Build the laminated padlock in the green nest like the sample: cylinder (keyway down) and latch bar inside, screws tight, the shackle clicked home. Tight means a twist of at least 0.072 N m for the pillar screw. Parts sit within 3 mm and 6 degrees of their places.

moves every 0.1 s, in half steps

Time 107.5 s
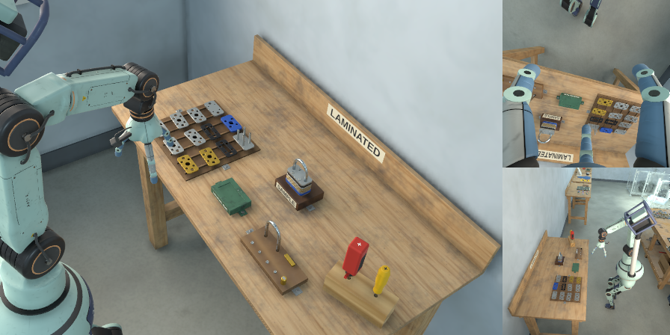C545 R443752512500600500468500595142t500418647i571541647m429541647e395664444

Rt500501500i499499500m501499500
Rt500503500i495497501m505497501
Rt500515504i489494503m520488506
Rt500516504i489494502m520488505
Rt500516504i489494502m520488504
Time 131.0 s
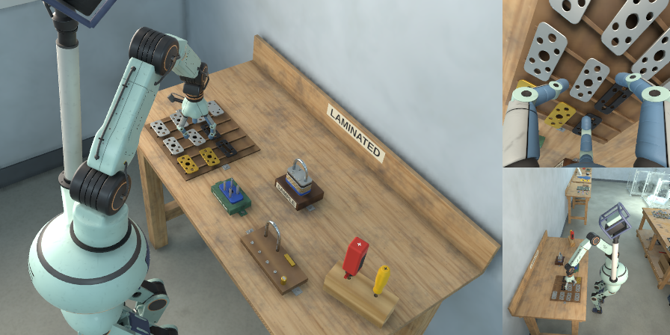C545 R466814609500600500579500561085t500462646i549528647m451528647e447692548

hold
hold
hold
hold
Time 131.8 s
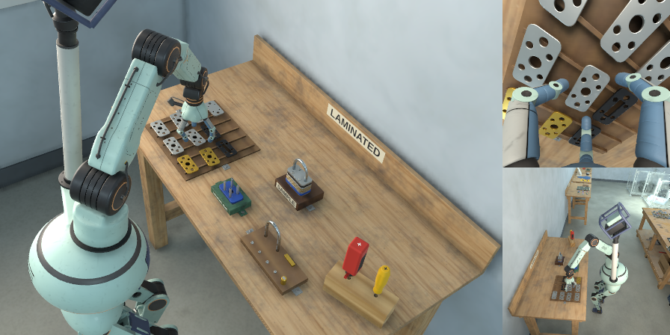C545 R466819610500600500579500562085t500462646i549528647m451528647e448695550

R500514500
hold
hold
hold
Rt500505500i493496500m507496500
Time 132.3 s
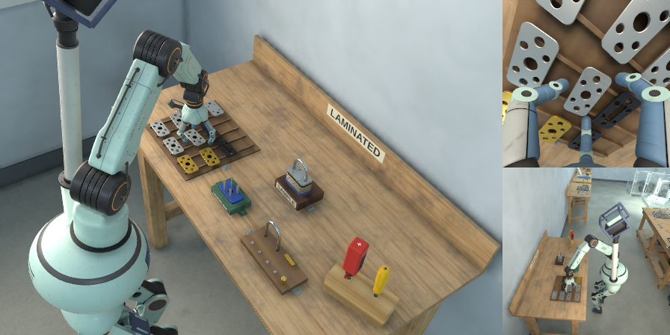C545 R466821609500600500579500562085t500462646i549528647m451528647e449696551

hold
Rt500506500i493496500m507496500
Rt500506500i496498500
Rt500505500
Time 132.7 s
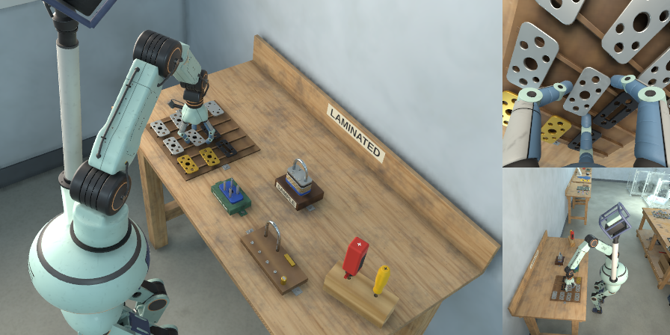C545 R466821610500600500579500562070t500469647i542524647m458525647e449696551

Rt500504500i497499500m502499500
Rt500506500i496498500m503497500
Ri495496499m504496499
Rt500507499i494495499m505495499
Rt500507498i495494499
Rt500508497m505494500
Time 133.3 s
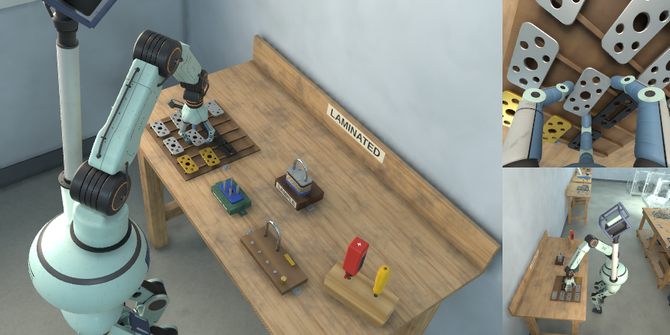C545 R466821610500600500579500562068t500471648i541525647m459524647e449696551

Rt500507497i496493500
R501498498
R505482488
R512466476
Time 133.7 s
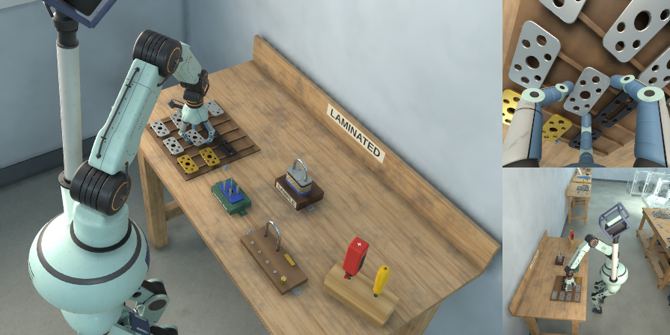C545 R467819608500600500579500562068t500470647i542524647m459524647e449694550

R525462454499502498500
R537468430500504500500
R546472415500504500500
R548474409500504500500
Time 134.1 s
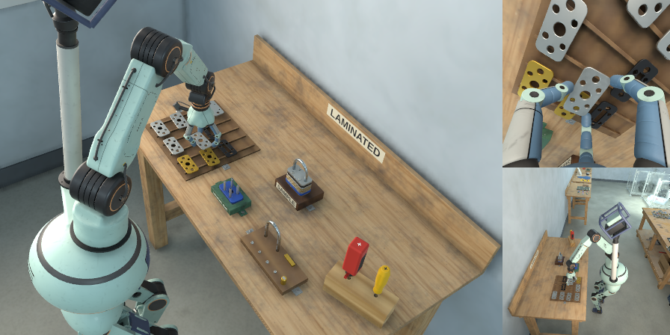C545 R474812595500600500580500560068t500470647i542523647m459524647e450686539

R549474404500504500500
R551474402498504501500
R552476401498506499500
R551476404
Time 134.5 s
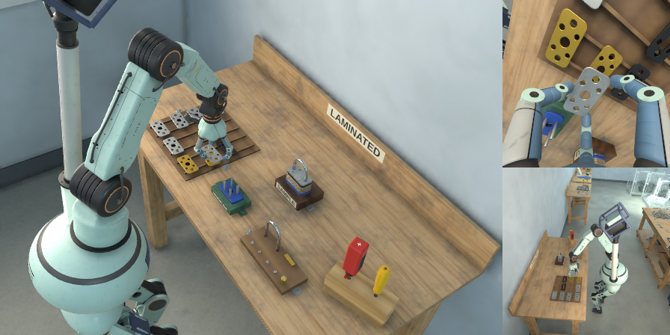C545 R484807574500600501582500557068t500470647i542523647m459524647e452679525

R551476404498504501500
R551478404498504501500
R548482409498504499500
R544490416498504499500
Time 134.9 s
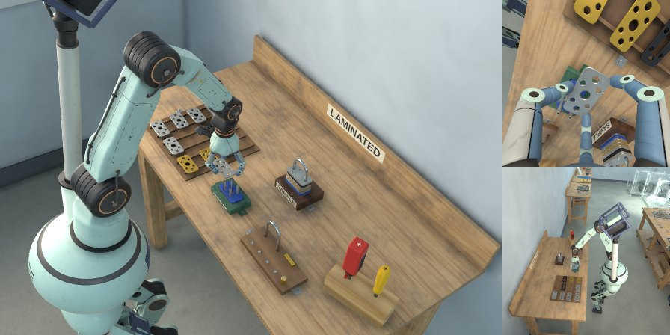C545 R495802553500600501583500555068t500470647i542523647m459524647e452674513

R534506435
R525520454500502500500
R513516478
hold
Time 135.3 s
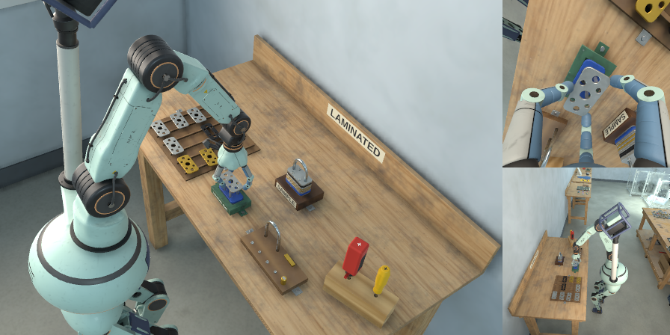C545 R500805542500600501584500554068t500470647i542523647m459524647e454675510

R500500500498500499500
hold
hold
R502504501500502500500
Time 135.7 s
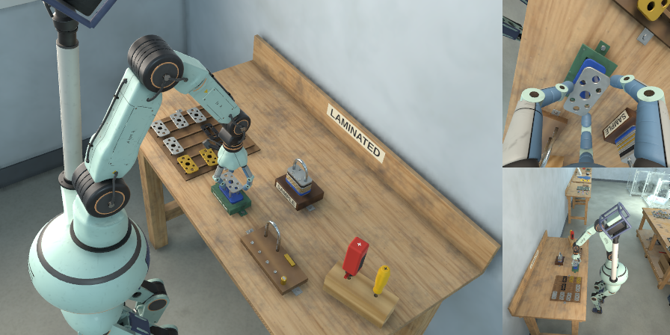C545 R500805542500600500584500554068t500470647i542523647m459524647e454675510

R502510501500504500500
R502514501
R500518500
R500526500
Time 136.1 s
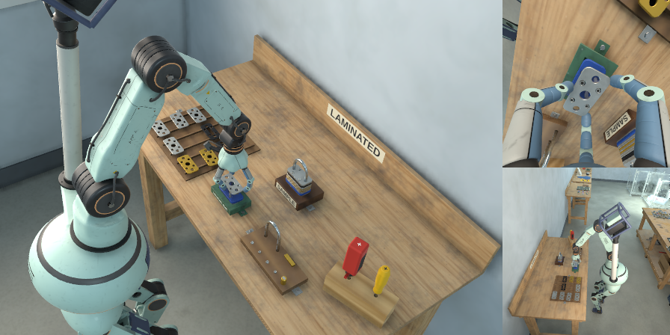C545 R500808542500600500585500552068t500470647i542523647m459524647e456676512

R500532500
R500534500
R500530500
R499518498
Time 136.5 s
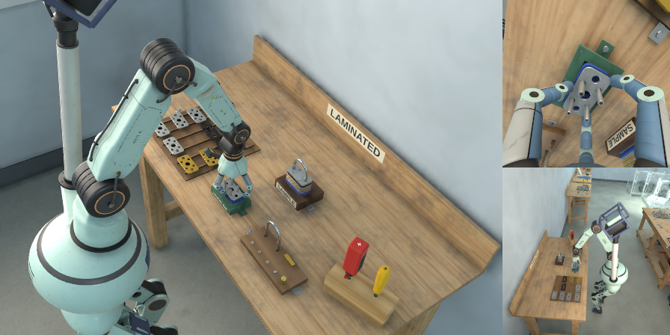C545 R500815542500600500585500552068t500470647i542523647m459524647e461679515

hold
Rt500502500i498500500m501499500
hold
R500502500t500494500i507504500m493504500
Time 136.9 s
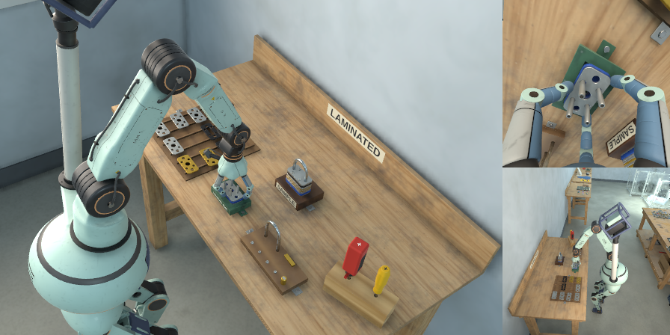C545 R500815542500600500585500552069t500470647i542524647m459525647e461679515

Rt500496499
Rt500497498i508502500m493503500
Rt500495499i505502500m495502500
R500500500i501501499m498501499
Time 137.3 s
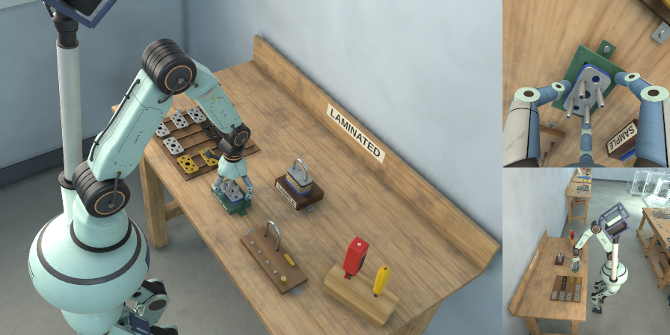C545 R500815542500600500585500552082t500465646i550527647m452528647e461680515

Rt500497501
Ri498500500m501500500
hold
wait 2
R498478501
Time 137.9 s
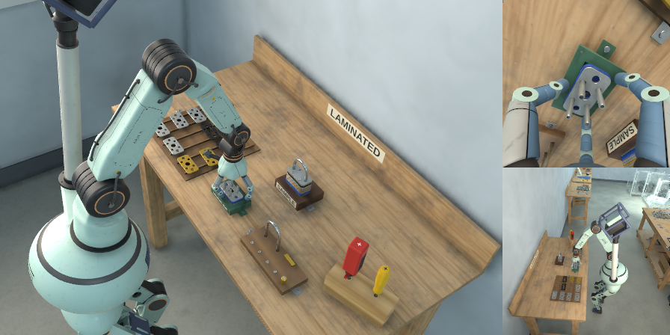C545 R500815542500600500585500552084t500462647i548528647m452528647e461680515

R497454503
R492438508
R482440519
R461456541
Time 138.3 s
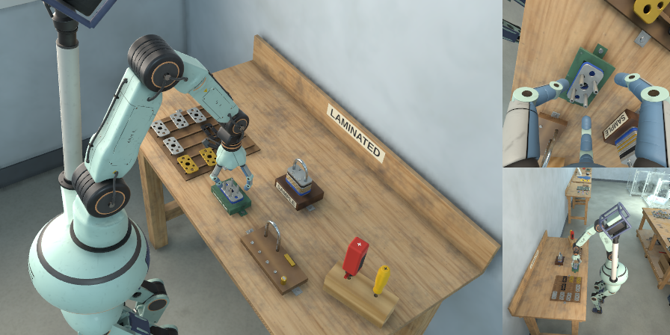C545 R498804544501600500585500552084t500462647i548528647m452528647e453674511

R442482561
R429500575
R425510578501498502500
R423514578
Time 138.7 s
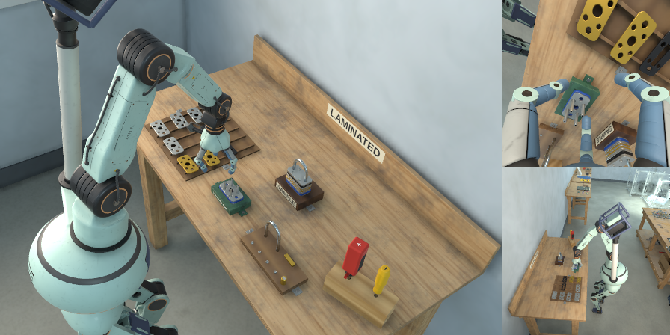C545 R484802559501600499585500553084t500462647i548528647m452528647e448674515

R423516578
R423516578
R423516578
R426516580
